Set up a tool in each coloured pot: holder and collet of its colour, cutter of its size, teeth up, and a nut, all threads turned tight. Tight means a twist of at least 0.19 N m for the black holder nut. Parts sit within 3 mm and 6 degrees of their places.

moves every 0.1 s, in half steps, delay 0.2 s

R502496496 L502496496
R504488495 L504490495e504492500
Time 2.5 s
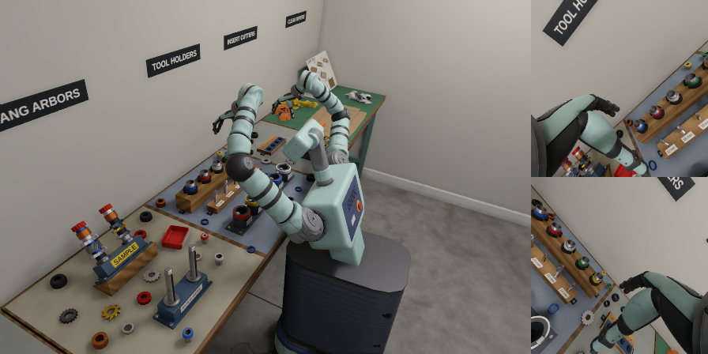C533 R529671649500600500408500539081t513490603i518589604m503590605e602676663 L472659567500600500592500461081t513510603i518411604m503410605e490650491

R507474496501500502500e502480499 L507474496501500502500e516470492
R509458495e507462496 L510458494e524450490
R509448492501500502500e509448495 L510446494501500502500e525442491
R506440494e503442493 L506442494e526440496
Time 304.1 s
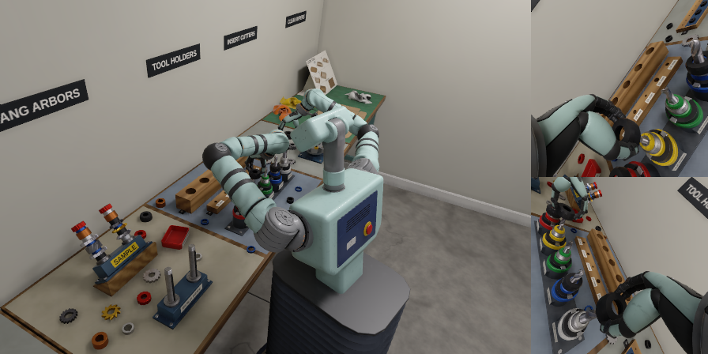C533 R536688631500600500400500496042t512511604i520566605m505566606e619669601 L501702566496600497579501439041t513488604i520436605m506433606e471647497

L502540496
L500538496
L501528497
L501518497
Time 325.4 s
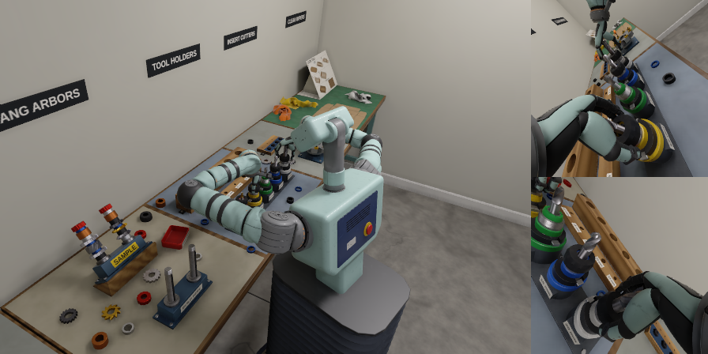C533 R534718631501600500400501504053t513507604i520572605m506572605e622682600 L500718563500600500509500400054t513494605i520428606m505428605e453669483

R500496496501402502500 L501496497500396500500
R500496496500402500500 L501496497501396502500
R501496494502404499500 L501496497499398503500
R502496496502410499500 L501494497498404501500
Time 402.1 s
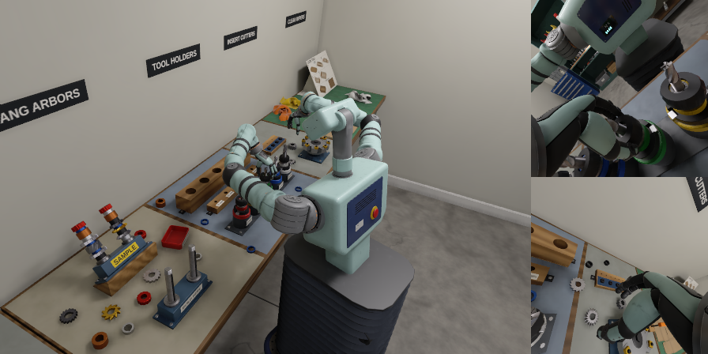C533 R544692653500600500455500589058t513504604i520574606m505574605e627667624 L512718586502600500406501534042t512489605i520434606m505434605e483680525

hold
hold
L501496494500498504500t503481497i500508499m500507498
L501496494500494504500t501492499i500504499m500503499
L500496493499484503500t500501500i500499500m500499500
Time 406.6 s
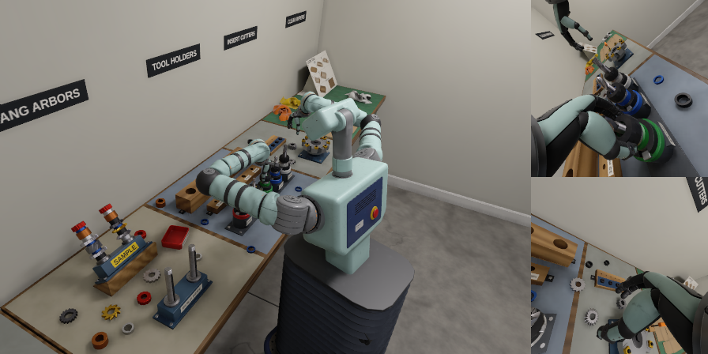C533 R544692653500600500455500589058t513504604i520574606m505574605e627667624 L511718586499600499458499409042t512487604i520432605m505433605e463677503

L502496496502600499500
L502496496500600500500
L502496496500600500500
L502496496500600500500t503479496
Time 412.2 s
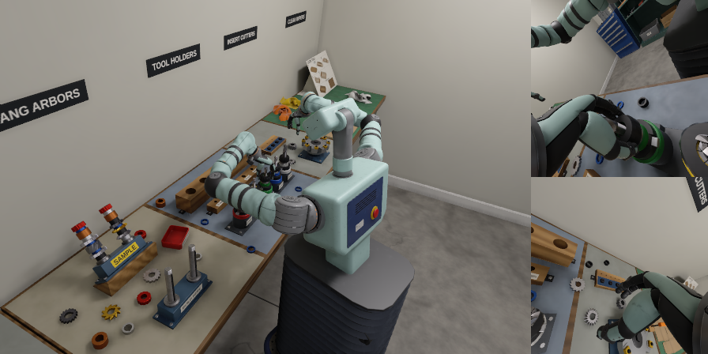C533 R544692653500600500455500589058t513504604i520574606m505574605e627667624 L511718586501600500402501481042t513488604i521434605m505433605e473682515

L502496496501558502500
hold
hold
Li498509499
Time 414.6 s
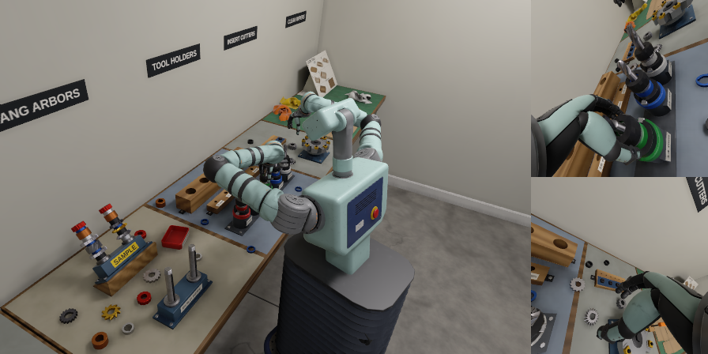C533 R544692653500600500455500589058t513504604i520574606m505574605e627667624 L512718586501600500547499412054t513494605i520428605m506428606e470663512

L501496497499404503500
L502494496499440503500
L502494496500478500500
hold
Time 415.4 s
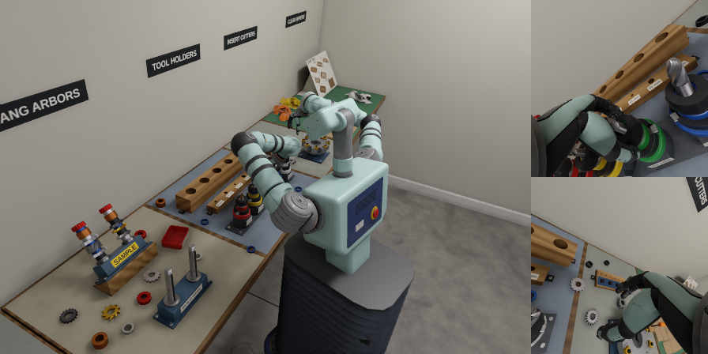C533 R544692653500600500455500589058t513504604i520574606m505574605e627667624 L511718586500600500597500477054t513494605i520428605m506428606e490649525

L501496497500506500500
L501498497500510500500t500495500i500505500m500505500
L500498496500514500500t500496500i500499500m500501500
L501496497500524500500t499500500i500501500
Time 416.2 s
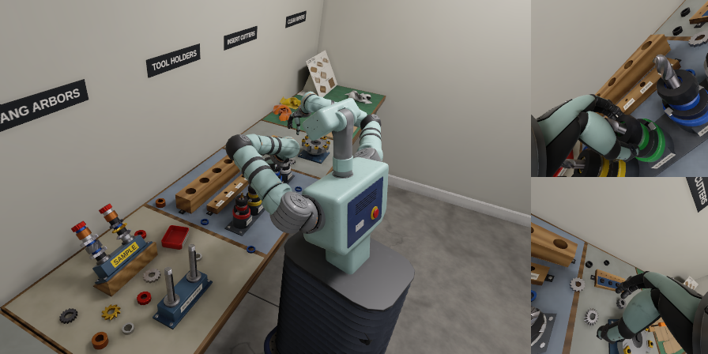C533 R544692653500600500455500589058t513504604i520574606m505574605e627667624 L512718586500600500590500456046t513489605i520431605m506431606e485651523

L501498497501598497500t501480496i499512498m500512497
L501498497500600500500
L502498496500600500500
L502498496502600499500
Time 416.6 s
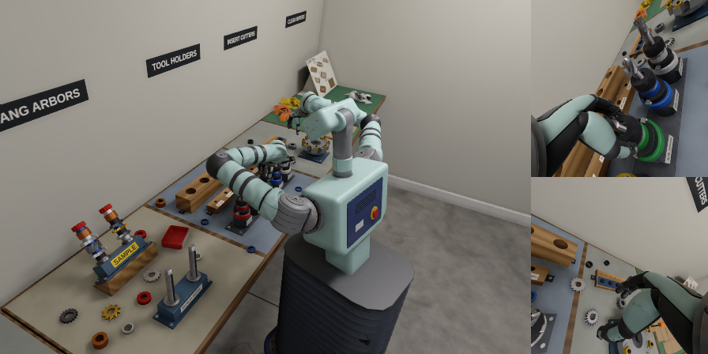C533 R544692653500600500455500589058t513504604i520574606m505574605e627667624 L511718586500600499532499405042t513487604i520432605m505432605e467667508

L502498496501598497500
L501498497500598500500
L501498497500600500500e513548518
L501498497500600500500
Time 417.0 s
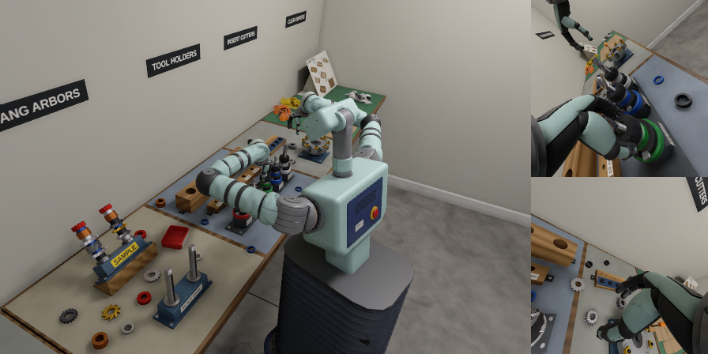C533 R544692653500600500455500589058t513504604i520574606m505574605e627667624 L511718586500600499458499409042t512487604i520433605m505432605e463676503

L502498496502600499500
L502496496502600499500
L502496496500600500500
L502496496500598500500t503479496i499510499
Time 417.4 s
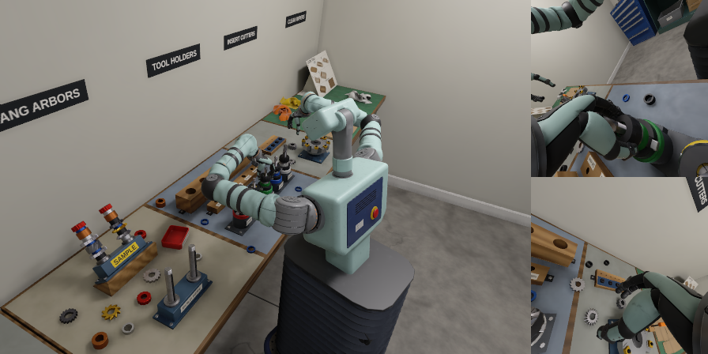C533 R544692653500600500455500589058t513504604i520574606m505574605e627667624 L511718586500600500407500463042t512488604i520433605m505433605e470683512

L502496496501592502500
L501496494501558502500
L501496494
hold
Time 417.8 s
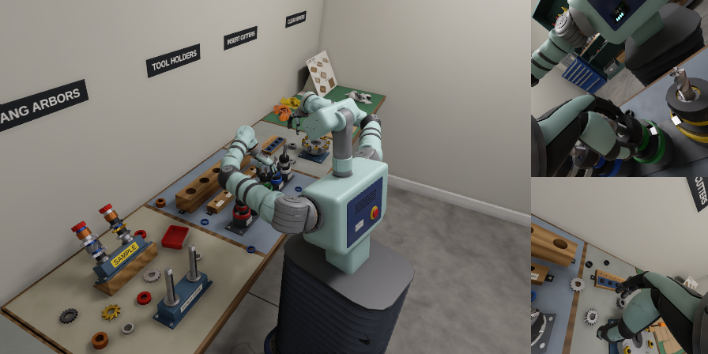C533 R544692653500600500455500589058t513504604i520574606m505574605e627667624 L511718586501600500405501530042t513488604i520433605m505434605e482680524

hold
Lt501484497i499507499m500507498
L501496494499494503500t500494500i500503500m500503500
L501496494499484503500t500501500i500499500m500499500
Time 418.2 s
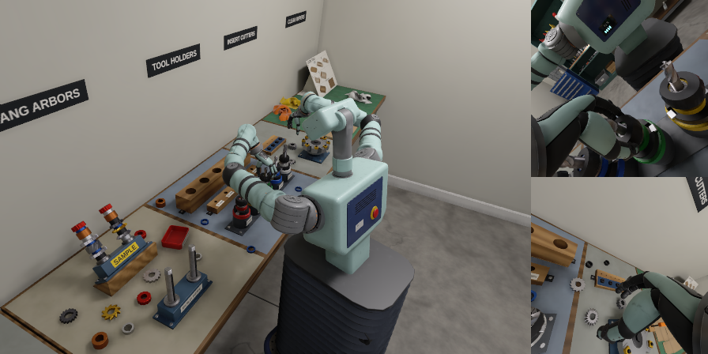C533 R544692653500600500455500589058t513504604i520574606m505574605e627667624 L511718586501600500406501534042t513488604i520433605m505434605e483680525

L501496494500468500500i500498500
L500498496500438500500t501501500i500497500m500498500
L500498496500412500500t501501500i500497500m500497500
L500498496500400500500t501503500i500496500m500495500
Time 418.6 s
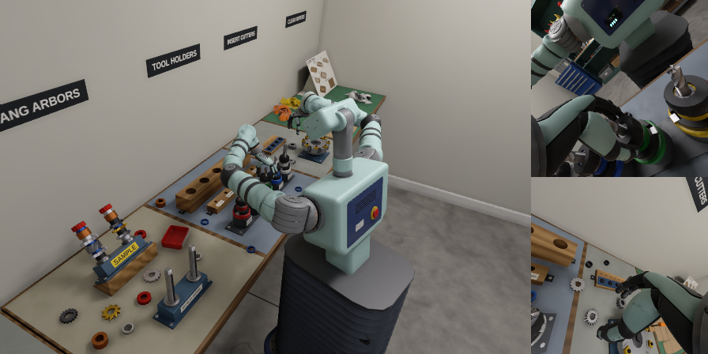C533 R544692653500600500455500589058t513504604i520574606m505574605e627667624 L512718586500600500402500521046t512491605i520432605m505433605e480681522

L500498496500398500500
L501496497502398499500m500498500
L501496497503398501500t500501500
L501496497500400500500
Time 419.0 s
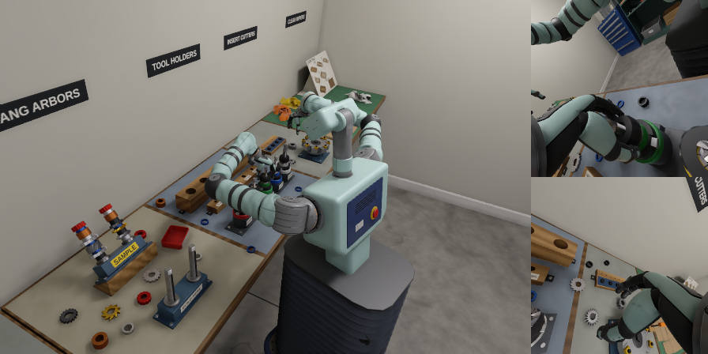C533 R544692653500600500455500589058t513504604i520574606m505574605e627667624 L511718586500600499412499452053t513494605i520428605m505428605e468683509

L501496497502400499500t499499500
L501498497502398499500
L501496497502398499500
L501496497500398500500
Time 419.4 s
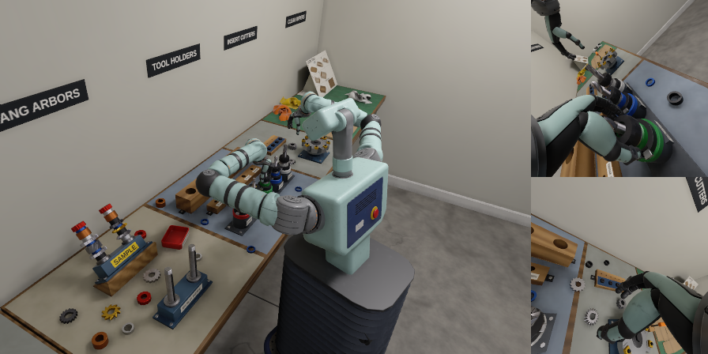C533 R544692653500600500455500589058t513504604i520574606m505574605e627667624 L511719586500600499480499402054t513494605i520428605m505428605e464670503

L501496497500396500500
L500496500501396502500
L500496500499398503500
L501496497498398501500
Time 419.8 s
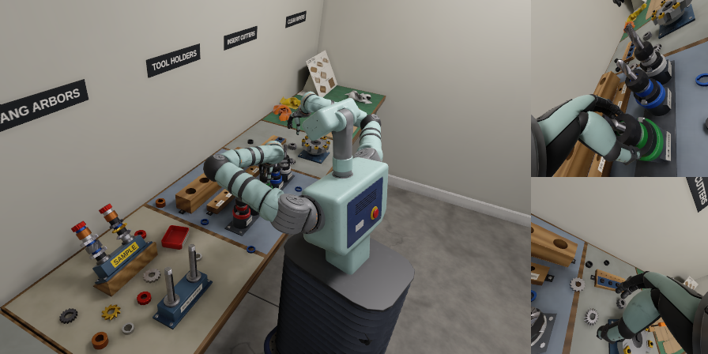C533 R544692653500600500455500589058t513504604i520574606m505574605e627667624 L512719586501600500546499411053t512494605i520428605m505428605e470662511

L500494496498404501500
L500494496499440503500
L501494497501478502500
hold
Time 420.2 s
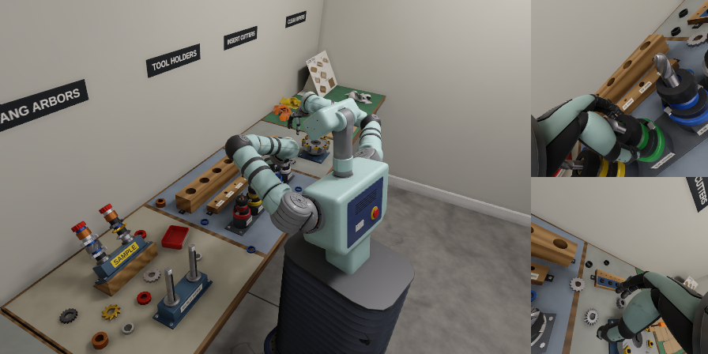C533 R544692653500600500455500589058t513504604i520574606m505574605e627667624 L511718586500600500596500472053t512494605i520428605m505428605e490648525

hold
hold
hold
L502498496500502500500t500495500i500505500m500505500
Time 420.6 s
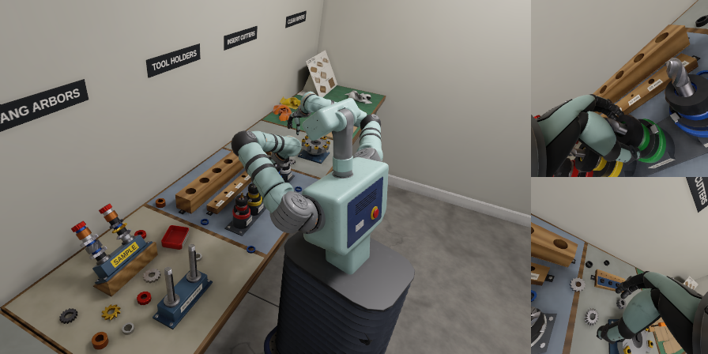C533 R544692653500600500455500589058t513504604i520574606m505574605e627667624 L511718586500600500597500477053t512494605i520428605m505428605e491648525

L501498497500506500500
L501496497500510500500i500505500m500505500
L500496496500514500500t500496500i500505500m500505500
L501498497500524500500t500496500i500502500m500502500
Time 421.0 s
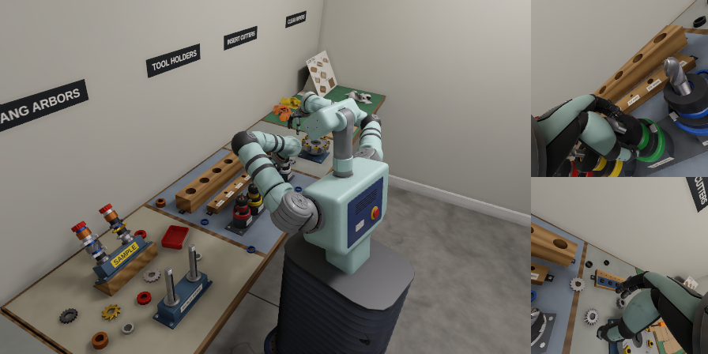C533 R544692653500600500455500589058t513504604i520574606m505574605e627667624 L512718586500600500597500474046t513490605i520431605m505432605e490648525

L501498497500540500500t501488499i499506500m500505499
L502498496499564498500t501480497i499509499m500508498
L501498497499586498500t501480496i499510498m500509497
L501498497502598499500t501480496i499513498m500512497
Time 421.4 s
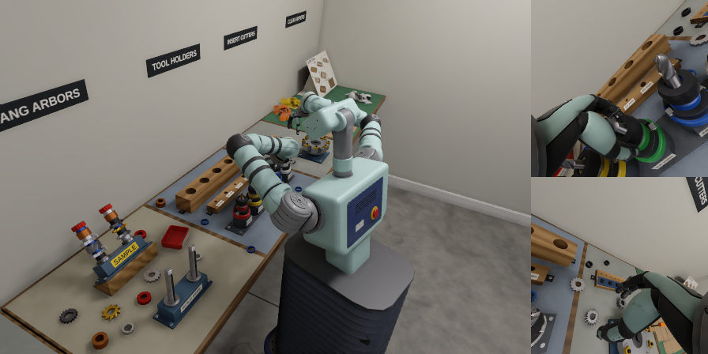C533 R544692653500600500455500589058t513504604i520574606m505574605e627667624 L511718586500600500590500456044t513489605i520432605m505433605e485650523

L501498497502600499500
L502498496500598500500
L502498496500598500500
L502498496500600500500
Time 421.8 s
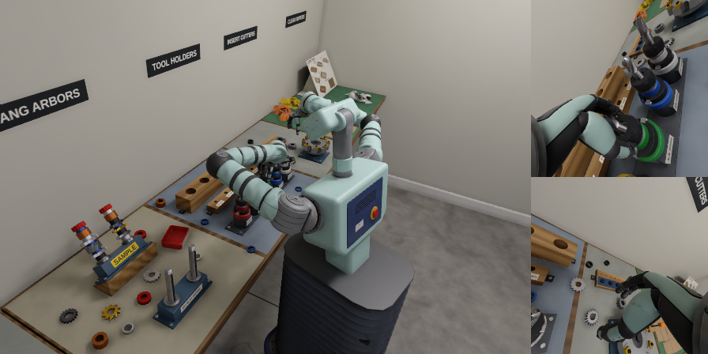C533 R544692653500600500455500589058t513504604i520574606m505574605e627667624 L511718586500600500540500408042t512487605i520432605m505433605e469663511

L502496496500600500500
L502496496499598498500
L502496496499598498500
L502496496502600499500
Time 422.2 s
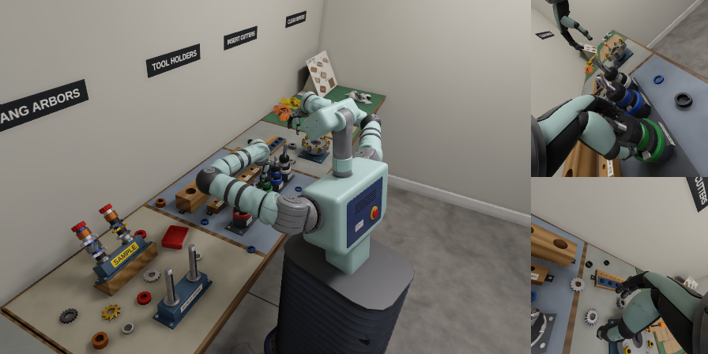C533 R544692653500600500455500589058t513504604i520574606m505574605e627667624 L511718586499600499458499409042t512487605i520433605m505433605e463675503

L502496496502602499500
L501496494500600500500
L501496494500600500500
L501496494501600502500t504479496i499511499
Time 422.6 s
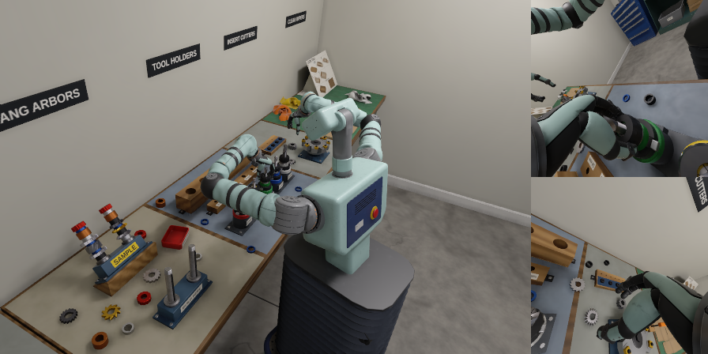C533 R544692653500600500455500589058t513504604i520574606m505574605e627667624 L511718586500600499411500454042t511488604i520433605m505433605e468681509

L501496494501592502500
L501496494501558502500
L501496494501520502500
hold
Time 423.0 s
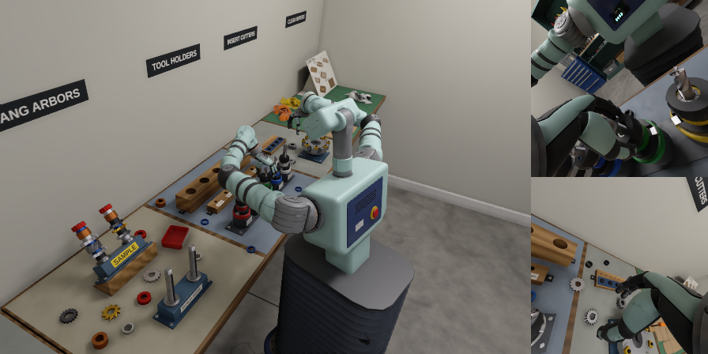C533 R544692653500600500455500589058t513504604i520574606m505574605e627667624 L512719586501600500405501530042t513488605i520434605m505434605e482679524

hold
L501496494500500500500
hold
Lt501478496m500509498
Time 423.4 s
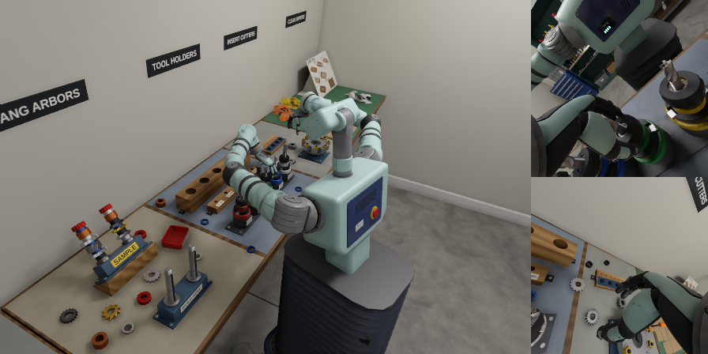C533 R544692653500600500455500589058t513504604i520574606m505574605e627667624 L512718586501600500406501534042t513489605i520434605m505434605e483679525

hold
Lt501481497i499509499m500508499
L501496494499498503500t500492499i500504499m500503499
L501496494499494503500t500501500i500499500m500500499
L500496493499486503500m500499500e494516494
L499496494499472503500t501501500i500498500m500498500
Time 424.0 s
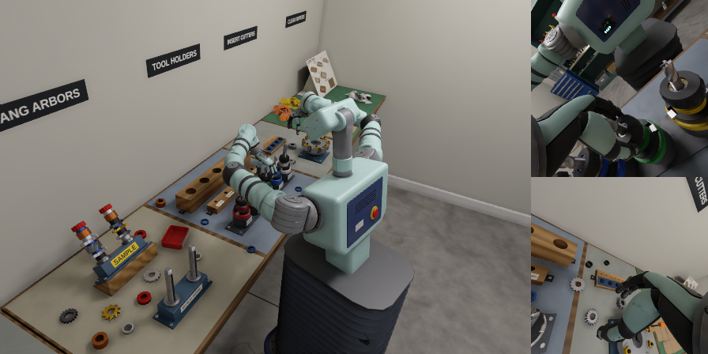C533 R544692653500600500455500589058t513504604i520574606m505574605e627667624 L512718586501600500406501534043t513490605i520433605m504434605e483679525

L500498496498444501500t501501500i500497500m500497500
L500498496500416500500t501503500i500495500m500495500
L500498496500402500500
L500496496502398499500t500502500i500498500m501497500
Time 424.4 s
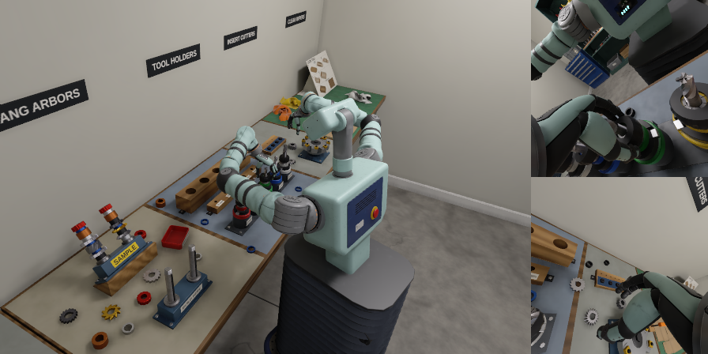C533 R544692653500600500455500589058t513504604i520574606m505574605e627667624 L512719586500600499400500502048t513492605i520431605m504431605e478683520

L501498497502398499500
L501498497500400500500t500499500e468484456
L501496497500400500500t500499500
L501496497502398499500
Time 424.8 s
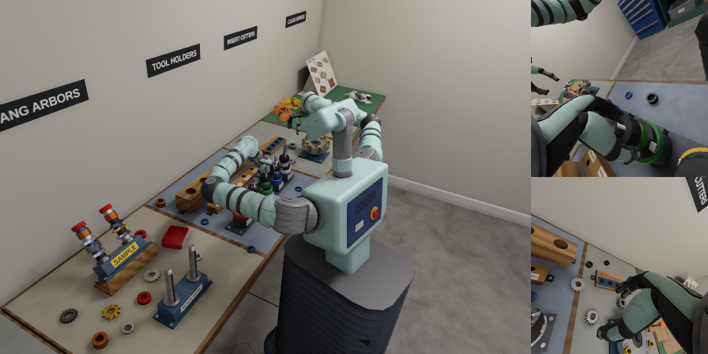C533 R544692653500600500455500589058t513504604i520574606m505574605e627667624 L511719586499600499434499425054t513494605i520428605m505428605e465683504

L501496497502398499500
L501496497502398499500e517462527
L501496497500398500500
L502496499500396500500
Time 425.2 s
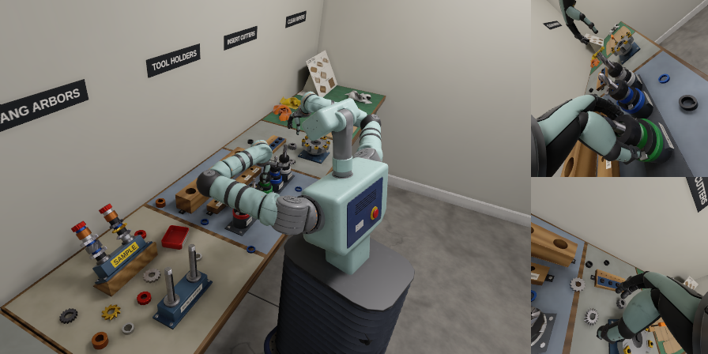C533 R544692653500600500455500589058t513504604i520574606m505574605e627667624 L512719585500600499495499400053t513493605i520428605m505428605e464675503

L500496500501396502500
L499496498499398503500e570426565
L501496497498398501500
L501494497498400501500
